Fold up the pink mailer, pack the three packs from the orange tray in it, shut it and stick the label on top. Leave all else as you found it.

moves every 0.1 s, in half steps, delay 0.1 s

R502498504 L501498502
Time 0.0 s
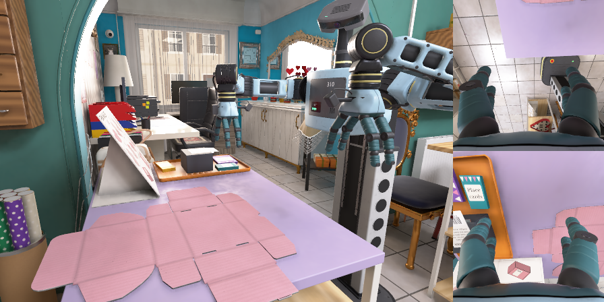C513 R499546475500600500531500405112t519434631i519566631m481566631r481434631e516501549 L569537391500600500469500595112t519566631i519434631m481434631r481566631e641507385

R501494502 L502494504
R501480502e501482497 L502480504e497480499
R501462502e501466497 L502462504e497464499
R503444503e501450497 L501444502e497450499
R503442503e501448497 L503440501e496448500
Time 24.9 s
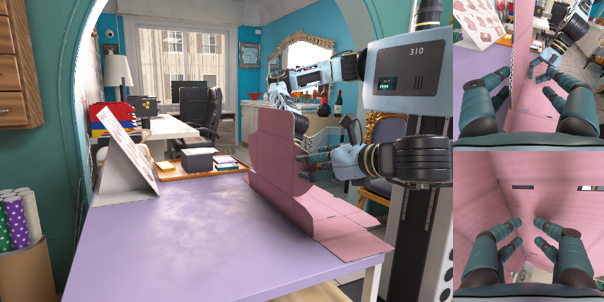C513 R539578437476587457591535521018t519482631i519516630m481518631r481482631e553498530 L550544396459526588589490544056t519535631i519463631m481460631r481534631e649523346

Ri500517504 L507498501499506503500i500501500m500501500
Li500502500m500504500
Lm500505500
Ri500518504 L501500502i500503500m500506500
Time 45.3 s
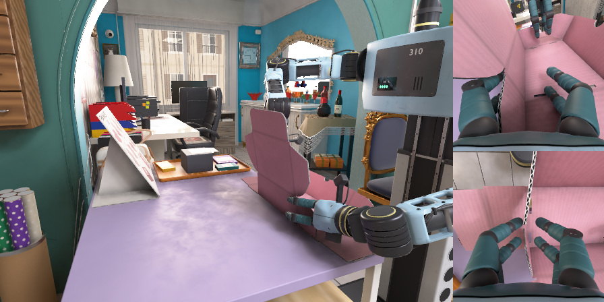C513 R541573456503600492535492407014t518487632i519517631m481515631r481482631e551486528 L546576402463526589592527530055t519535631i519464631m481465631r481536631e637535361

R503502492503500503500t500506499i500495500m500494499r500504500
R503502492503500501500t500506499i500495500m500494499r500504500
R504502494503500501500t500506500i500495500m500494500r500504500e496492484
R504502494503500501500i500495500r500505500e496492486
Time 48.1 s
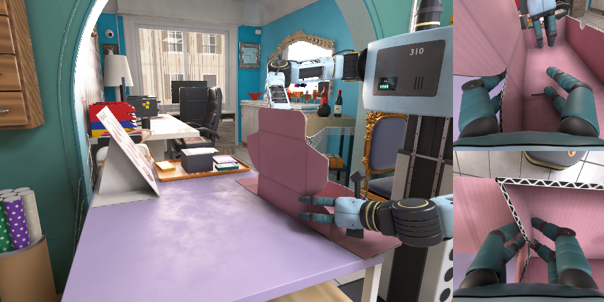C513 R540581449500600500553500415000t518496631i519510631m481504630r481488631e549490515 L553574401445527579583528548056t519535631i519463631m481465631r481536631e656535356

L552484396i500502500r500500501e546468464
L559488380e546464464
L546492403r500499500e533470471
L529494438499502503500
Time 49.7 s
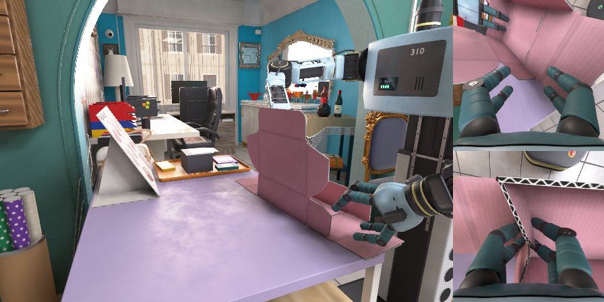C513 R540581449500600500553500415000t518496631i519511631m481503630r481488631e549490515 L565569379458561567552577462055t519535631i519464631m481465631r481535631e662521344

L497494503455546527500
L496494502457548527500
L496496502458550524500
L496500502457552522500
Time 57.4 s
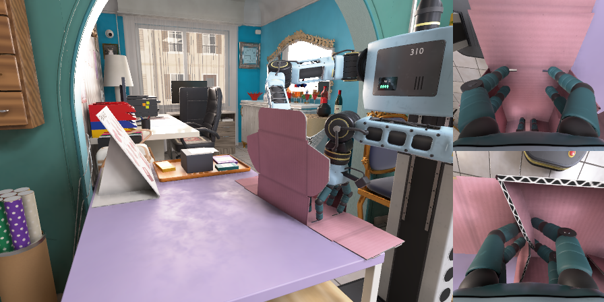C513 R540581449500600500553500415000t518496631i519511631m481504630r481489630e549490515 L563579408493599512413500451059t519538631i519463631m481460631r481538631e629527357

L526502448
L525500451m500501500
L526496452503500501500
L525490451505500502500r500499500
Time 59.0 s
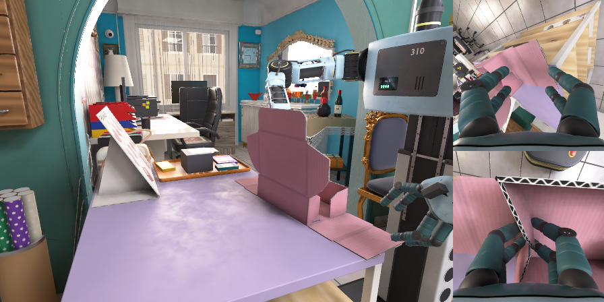C513 R540581449500600500553500415000t518496631i519510631m481504630r481489630e549490515 L590570370459566563507571430059t519538631i519462631m481462631r481538631e677496335

L541568433559446465500
L523604462536468478500
L506626493e481604527
L493628514
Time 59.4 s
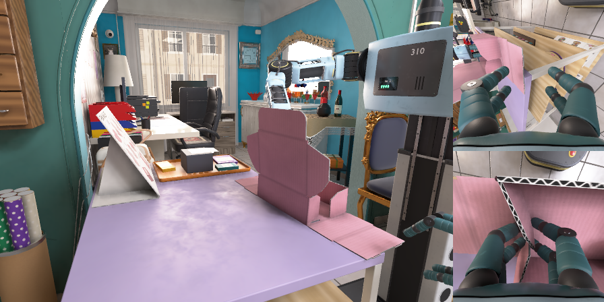C513 R540581449500600500553500415000t518496631i519510631m481504630r481489630e549490515 L594584363454557568527582450059t519538631i519462631m481462631r481538631e677505338

L482606534
L470570558
L468524563
L473482550503502501500
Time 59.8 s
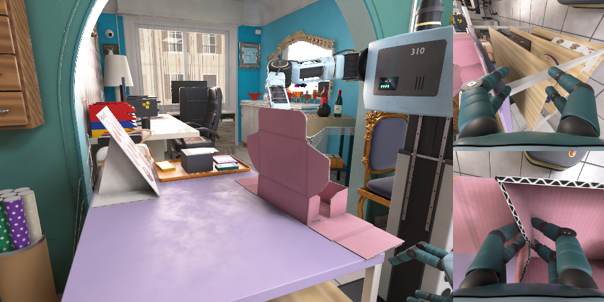C513 R540581449500600500553500415000t518496631i519510631m481504630r481489630e549490515 L589598372454557568528582450059t519538631i519462631m481462631r481538631e673518343

L483442531508502503500
L490408517513504505500
L489386520519506505500i500499500
L481378532525510507500e505458481
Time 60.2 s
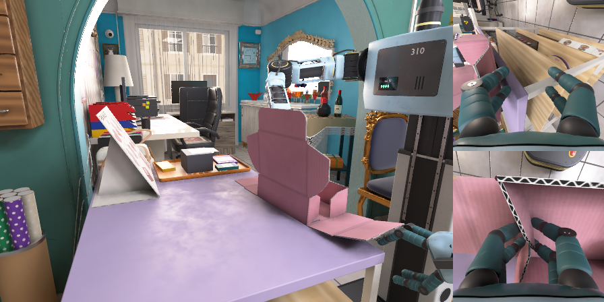C513 R540581449500600500553500415000t518496631i519510631m481504630r481489630e549490515 L588585375454551572525586455059t519538631i519463631m481462631r481538631e675512340

L473400544525510507500e495478489
L468434552
L467468557507504501500
L466486560500502500500
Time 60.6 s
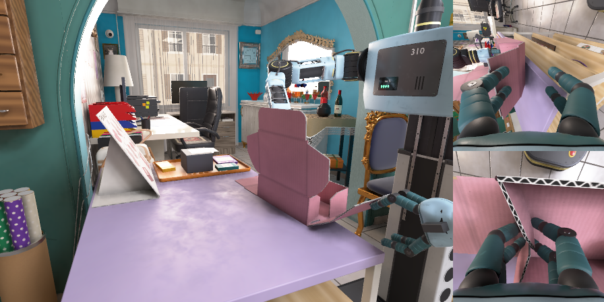C513 R540581449500600500553500415000t518496631i519510631m481504630r481489630e549490515 L583572383456542579520591463059t519538631i519462631m481462631r481538631e673510339

L467494561
L465492562503500501500
L465488562505500502500
L464482565
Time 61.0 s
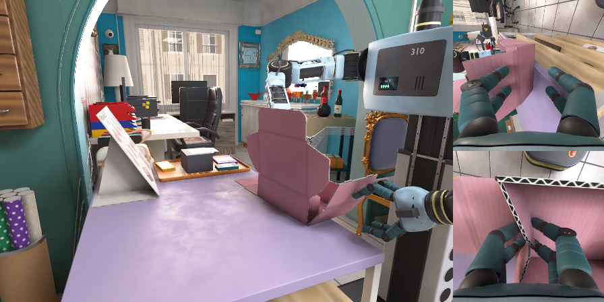C513 R540581449500600500553500415000t518496631i519510631m481504630r481489630e549490515 L578570393456541580520591464059t519538631i519462631m481462631r481538631e670515340

L467482557
L478486540i500499501
L488492522
hold
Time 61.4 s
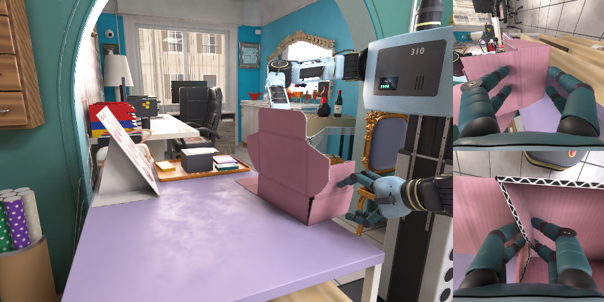C513 R540581449500600500553500415000t518496631i519510631m481504630r481489630e549490515 L573567400456540580519591464059t519538631i519463631m481462631r481538631e667517341

Li500498500
hold
hold
R498518505486500493500 L490496513497500499500t500488500i500511500m500512500r500488500
R495514509474500485500 L483492522495500498500i500512500
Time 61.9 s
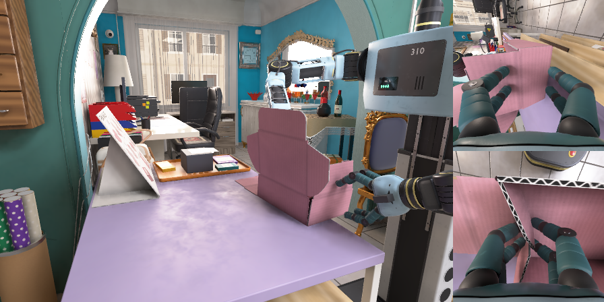C513 R540581449501600499553498415000t518496631i519511631m481504630r481489630e549490516 L573567401456541580519591464057t519536631i519463631m481463631r481536631e667517341

R494510511463500479500e512518564 L476490530491500495500t500488500i500512500m500512500r500488500
R495506513460500476500 L476492532488500492500t500497499i500504499m500504499r500496499
R494504511462500477500 L476494532480500489500t500494498i500508498m500509498r500491498e459486491
R495504509468500481500 L480496530472500486500t500493498i500510497m500511497r500489497
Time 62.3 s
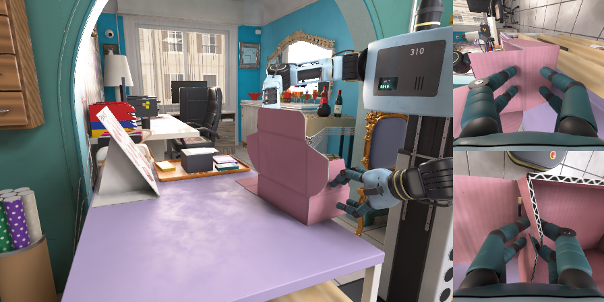C513 R539581450515596476551472419000t518497631i519511632m481506631r481490629e551493527 L569566406458549577523587457031t519524630i519477630m481477630r481524630e662517341

L484500524464500482500t500493499i500509498m500509498r500490498
R500504504489500494500 L488506518461500479500t500495500i500507499m500507499r500493499
L489512511458500478500t500503501i500496502m500496502r500505502
L490518506456500477500t500505502i500494503m500494503
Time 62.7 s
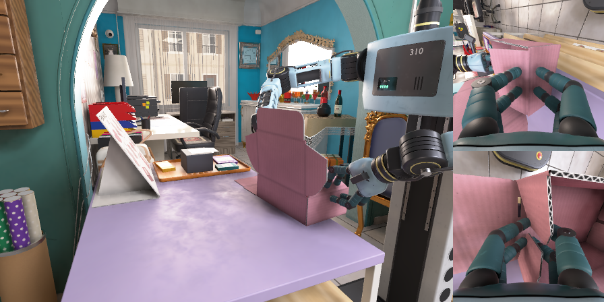C513 R539581450519594470550465421000t518497631i519512632m481506631r481491629e553495531 L567566408465566566531575442021t519518630i519482629m481482629r481517629e654514339

L489522505456500477500i500493503m500493503
L489526505456500477500i500494502m500495502
L488536503453498476500
Rm500489495r500506498 L488546503451498477500i500499501
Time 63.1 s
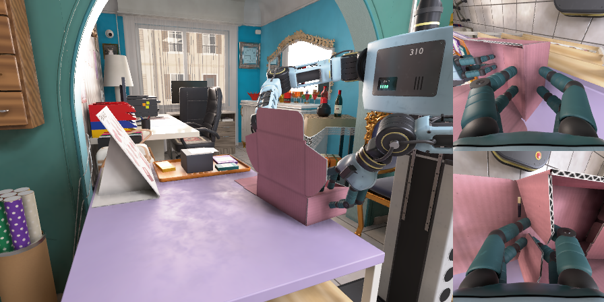C513 R539581450519593470550464421000t518497631i519512632m481506631r481491630e553495531 L566570408475584548540554426035t519523631i519473632m481473632r481523631e644514341

L488550503451498475500i500502500m500502500
L487544505451500475500i500504500m500504500
L489530505458500478500i500506499m500506499
L493518505468500485500i500506499m500506499
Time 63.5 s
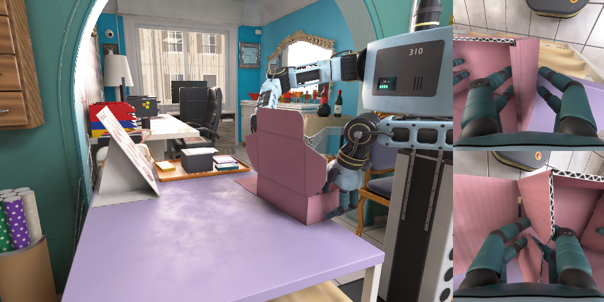C513 R539581450519593470550464421000t518497631i519512632m481506631r481491629e553495531 L564578409488596523546526415035t519523631i519473632m481473632r481523631e630517349

L496510502481500491500i500506499m500506499
L500504500i500505499m500505499
Li500504499m500505499
Li500504499
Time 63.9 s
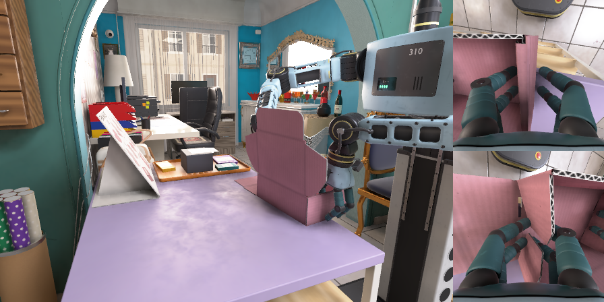C513 R539581450519593469550464421000t518497631i519512632m481506631r481491629e553495531 L563579409492598515547517413031t519523631i519476632m481476631r481523631e626517351

Rm500488494r500505499 Li500504499
Li500504499
Lt500494500i500502500m500502500r500496501
L498500494i500501500m500501500r500496501
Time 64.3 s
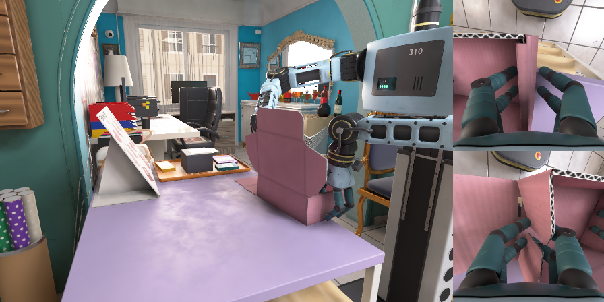C513 R539581450519593469550464421000t518497631i519512632m481506631r481491630e553495531 L563579409492599515547517413030t519522631i519476631m481476631r481523631e626517351

L495500493t500494500r500495500
L492500492t500494500r500494500
L495500493t500499499r500494499
R503504501 L498500494r500494499
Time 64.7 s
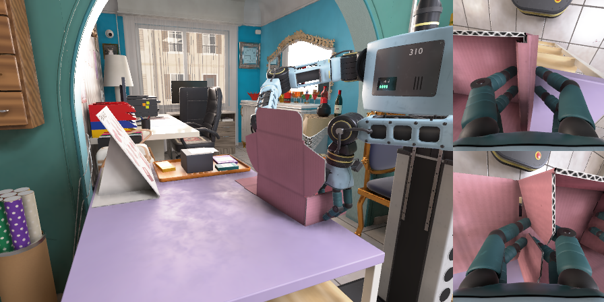C513 R539581450519593469550464421000t518497631i519512632m481506631r481491630e553495531 L562579408492598515547517413026t519517632i519475632m481475632r481517631e625517351

L500498496t500494498i500507498m500508498r500494498
L502498495t500485494i500521492m500522492r500482492
R503504501500500500500 Lt500478491i500533485m500534485r500470484
Lt500477488i500536482m500537481r500468480
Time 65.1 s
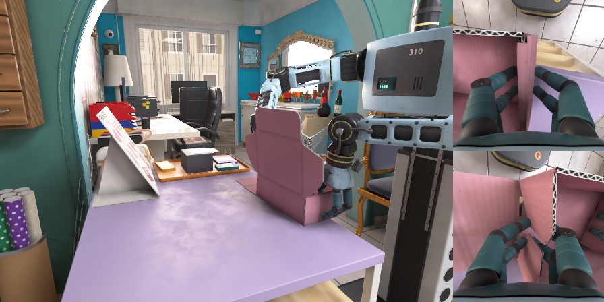C513 R539581450519593469550464421000t518497631i519512632m481506631r481491630e553495531 L562579407492599515547517413015t519513630i519481630m481480630r481512630e626517351

L502498499t500478489i500534483m500535482r500470481
Li500522489m500523488r500474483
Lt500485492m500521489r500477485
hold
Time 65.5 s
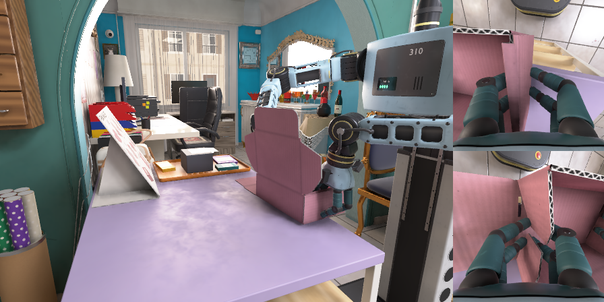C513 R539580450519593469550464421000t518497631i519512632m481506631r481490630e553494531 L562579407492599515547517413004t519508628i519488628m481487628r481507628e626517351

hold
hold
R512502488500504500500 L501498487501504502500
R522500476500510500500t500504498i500486494m500487493 L503498471501510502500
R533500460499516498500 L503498451501516502500
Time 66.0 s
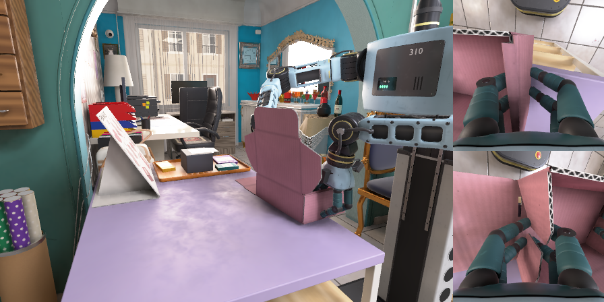C513 R540580449518593469548464420000t518497631i519512632m481506631r481490630e553494530 L562579405492599515545517412004t519508628i519488628m481487628r481507628e627516350

R539500449499520498500 L504498438500520500500
R545500442499522498500e490498461 L505498429500522500500e522476474
R547500437500524500500 L504498427500524500500
R546500438500524500500 L504498427500524500500
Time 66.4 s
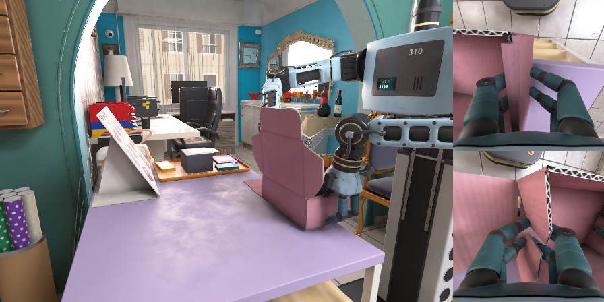C513 R546580440514593467537464414000t518496631i519511632m481506630r481490630e551494525 L563579393494599516533517407004t519508628i519488628m481487628r481507628e631513345

R545500440500522500500 L504498431500522500500
R539502447497520499500 L503498440500520500500
R534502456497516499500 L502500452500516500500
R523502473 L500500470
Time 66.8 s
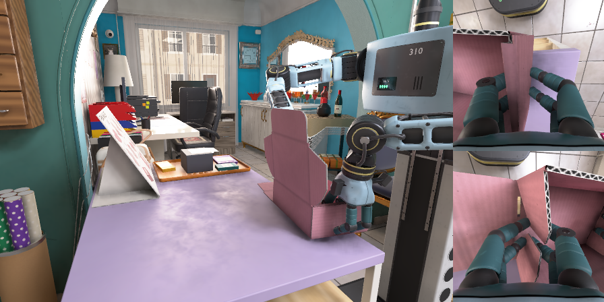C513 R553580431510593466526465410000t518496631i519511632m481506630r481490630e550494518 L564579383496598517522517404004t519508628i519488628m481487628r481507628e634510343

L501500487500506500500
L501498497
R504500498500500500500
hold
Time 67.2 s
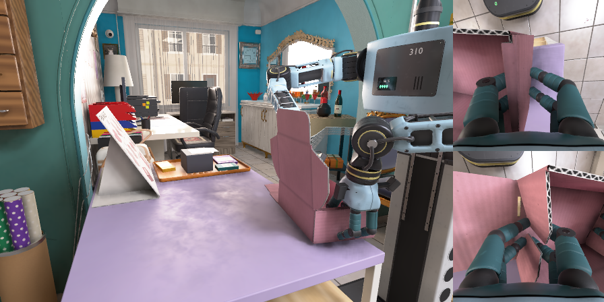C513 R554580429509593465525464410000t518496631i519511632m481506630r481490630e550495517 L564579381497598517519517403004t519508628i519488628m481487628r481507628e635510342

hold
R503502501
L500498504498500501500t500492496i500511495m500512495r500488494
L498498505492500501500t500499500i500499500m500501500r500501500
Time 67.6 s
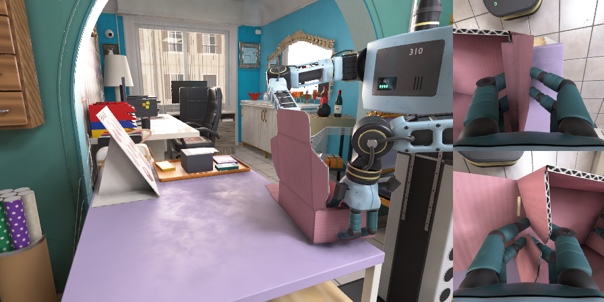C513 R554580429509594466524465410000t518496631i519511632m481505630r481489630e550495516 L564579380497599517519517403004t519508628i519488628m481487628r481507628e635510342

L494500507487502499500t500502500i500498500m500498500r500502500
L492500508484502498500t500504500i500496500m500496500r500504500
L494496507486502497500t500509501i500492501m500492501r500509501
L496490506t500511502i500491502m500491502r500512502
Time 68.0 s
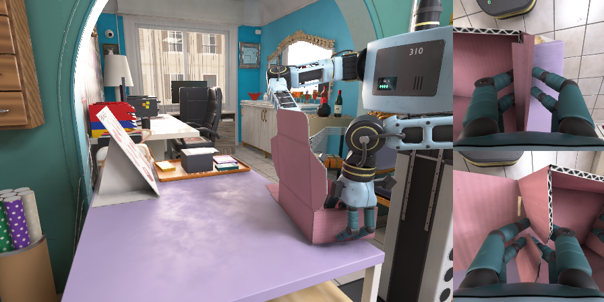C513 R554580429509594466524465410000t518496631i519511632m481506630r481489630e550495516 L562579381498600509518509402014t519514629i519484628m481483629r481512629e632510344

L500474504t500511502i500494502m500495502r500513502
L501448502503500501500t500506501m500497501r500508501
L503428497504500500500t500502501i500498501r500503501
L504422490507502501500
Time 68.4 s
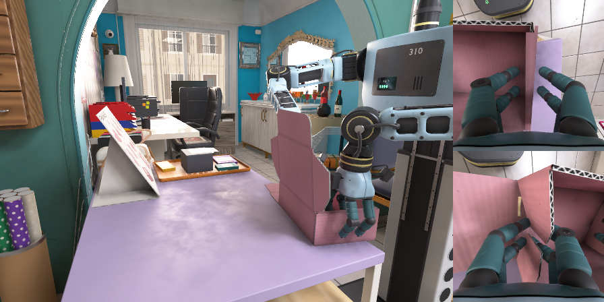C513 R554580429509594466524465410000t518496631i519511632m481506630r481489630e550495516 L562572381498600509518509402029t519523631i519478630m481478631r481523631e632508343

L506434482509502501500
L506450472512500502500
L507476469513500501500
L505502476516500502500
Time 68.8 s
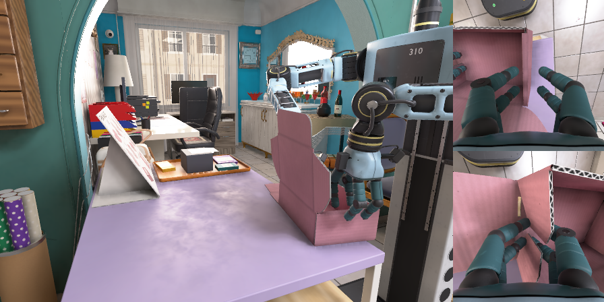C513 R554580429509594466524465410000t518496631i519511632m481506630r481489630e550495516 L563562377497599515518515403030t519523631i519477631m481477631r481523631e635504340

L503520486513500501500
L502528495
L501524497
L503520501m500500501
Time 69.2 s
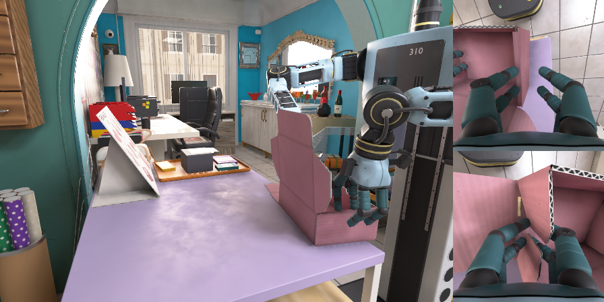C513 R554580429509594466524465410000t518496631i519511632m481506630r481489630e550495516 L563565376496598521517521404030t519523631i519477630m481477630r481523631e638505339

L502510504493500499500i500500501
L500492506479500496500
L499482509474500494500
L501484508479500496500i500500501
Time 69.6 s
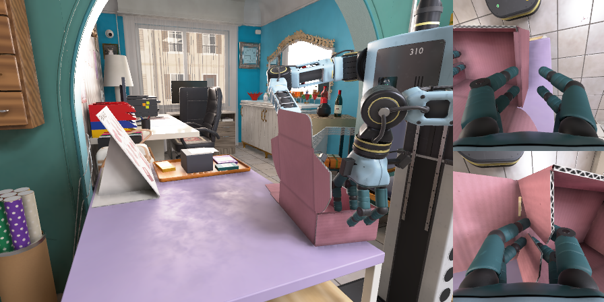C513 R554580429509594466525465410000t518496631i519511632m481506630r481490630e550495516 L563564376498599514517514403030t519523631i519477631m481477631r481523631e635505340

hold
hold
hold
L500498500
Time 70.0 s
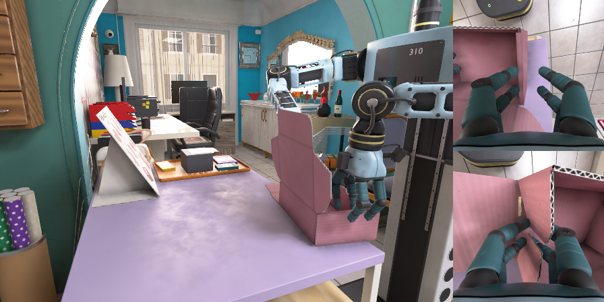C513 R554580429509594466525465410000t518496631i519511632m481506630r481490630e550495516 L563563377498600509518509402030t519523631i519477631m481477632r481523631e634504340

R501500502t501503499i500490496m500491496r500505499 L501496502498500501500
R503498503504506500500t500501500i500496499m500497499r500502500 L500486504489500500500e484486502
R505496507507512501500t500499500i500501500m500501500r500499500 L498476516482500499500e474484506
R506494510512514502500t500497500i500503500m500503500r500497500 L487480551482500508500
R505492513512512504500t500495500i500505500m500505500r500494500 L477490592487500516500
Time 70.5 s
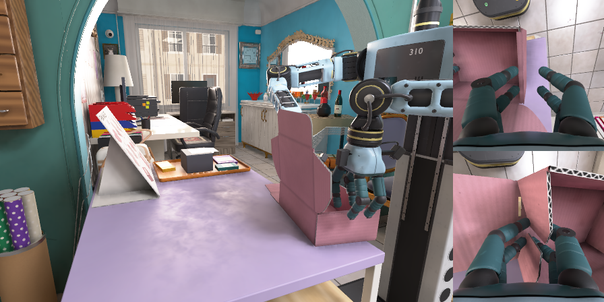C513 R555580429508594468521467408001t518495631i519513632m481507631r481489631e550494515 L563561378499600503518503402030t519523631i519477631m481477632r481523631e631503341

R504490514514508503500t501483499i500516498m500517499r500481500 L471502618493500525500
R502492514514504503500t501475500i500525499m500527500r500472500 L471510618496500526500
R501494513512502504500t501473500i500521499m500526500r500475500e497482482 L481528586498500520500
R501492513510500502500t500481500r500487500e497482488 L489546548
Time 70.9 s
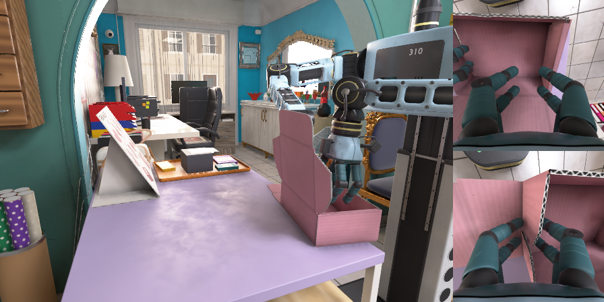C513 R555579432505597476517475405037t519476631i519529632m481525631r481470631e549492514 L557561396486599497518500402030t519523631i519477631m481477632r481523631e622507348

R501476513504500500500r500496500e499482507 L499572518
R504454514497500499500e500478526 L502588504
R504422516490500498500 L503584501
R507402517486498497500 L503566501
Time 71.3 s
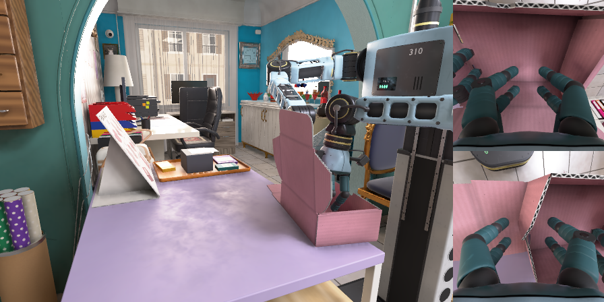C513 R555574434504597477517477404059t519462631i519538631m481537631r481461631e549487517 L556573399483599497518500402030t519523631i519477631m481477632r481523631e622512351

R505412517487490499500 L503544501
R504440520491478504500 L503528501
R500470520498456510500 L502516499
R495488519502436516500
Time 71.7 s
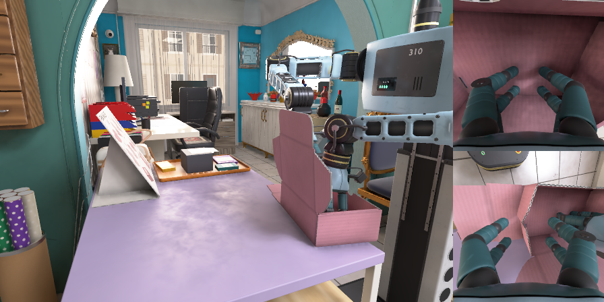C513 R556560437505595471528470409060t518462631i519538631m481538631r481462631e550483526 L556580400483598497518500402030t519523631i519477631m481477632r481523631e622514351

R491496519506420519500e500486500
R491500519507416521500
R492500518507414523500
R492500518506412524500
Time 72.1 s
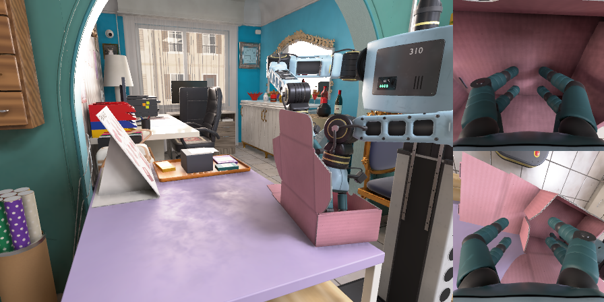C513 R554560440507597476565477428060t518462631i519538631m481538631r481462631e550481526 L556580400483599497518500402030t519523631i519477631m481477632r481523631e622513352

R492500518506412524500
R492498516505414522500
R495500513505434517500
R497498508503456512500e500490496
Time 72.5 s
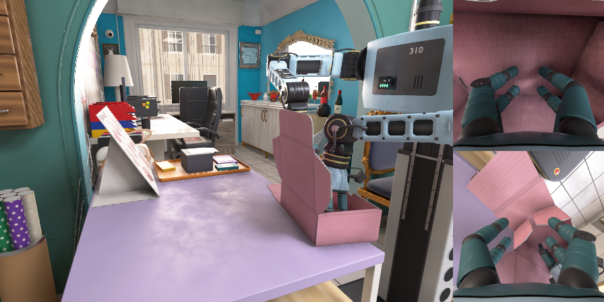C513 R553560444504598481595490470060t518462631i519538631m481538631r481462631e550480526 L556580400483599497518500402030t519523631i519477631m481477632r481523631e622513352

R500500504503478507500
R501498502502490504500
R500498500
hold
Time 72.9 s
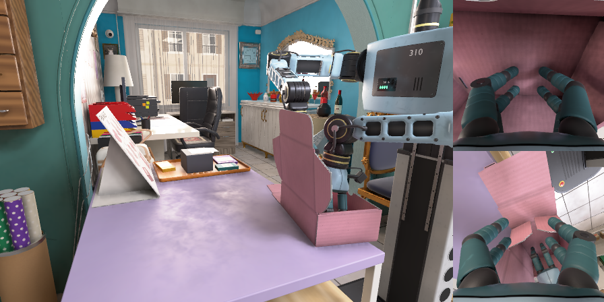C513 R552560444503598483598494484060t518462631i519538631m481538631r481462631e550479525 L556580400483599497518500402030t519523631i519477631m481477632r481523631e622514351

Lt500499501
hold
R503522503501484502500
R506562510501456508500
R508588508502442510500
R508588494501448508500
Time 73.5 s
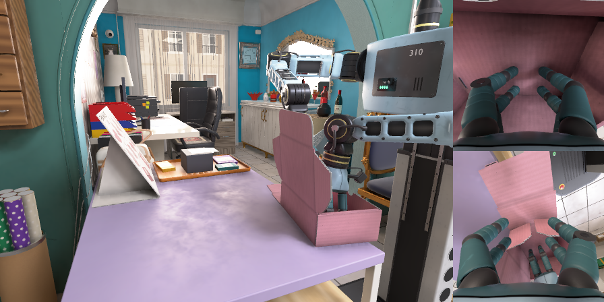C513 R553565445503599484600497497060t518462631i519538631m481538631r481462631e550483524 L556580399483599497518500402030t519523631i519476631m481477632r481523631e622514351

R510568461500468506500
R515546420e492528412
R516526398e496524396
R514512399501498502500e501514398
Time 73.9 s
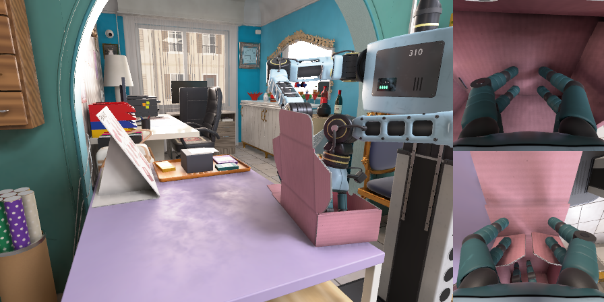C513 R555577438503599485599499516060t518462631i519538631m481538631r481462631e549488511 L556580399484599497518500402030t519523631i519477631m481477632r481523631e622514352

R512504424503500501500e505510422
R507502454e504506453
R504502488m500501500e502504488
R498504516 Lt500501500
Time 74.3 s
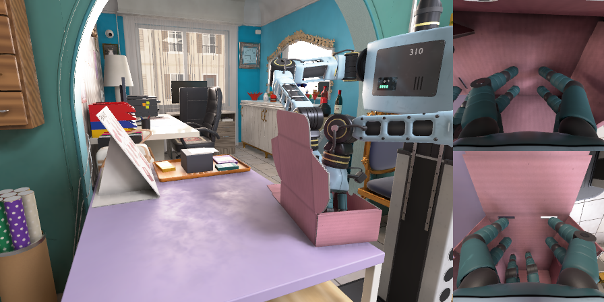C513 R556578426503599486599499517060t518462631i519538631m481538631r481462631e550490502 L556580399483599497518500402030t519523631i519476631m481477632r481523631e622514352

R495504539 Lt500501500
R492506553 Li500501501
R491504558 Li500501501
R493502557
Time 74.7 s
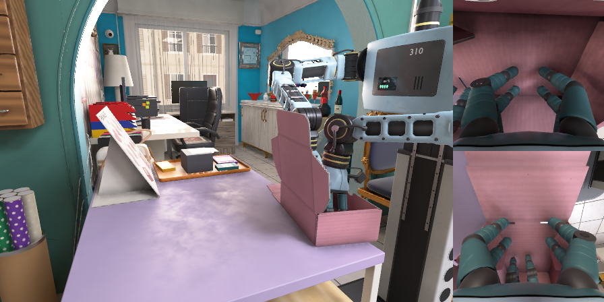C513 R555579433502599486599500516060t518462631i519538631m481538631r481462631e549489509 L556580400483599497518500402030t519523631i519477631m481477632r481523631e622514352

R493498555
R492496553500500500500
R492486560491500499500
R493474572479500496500e519480609
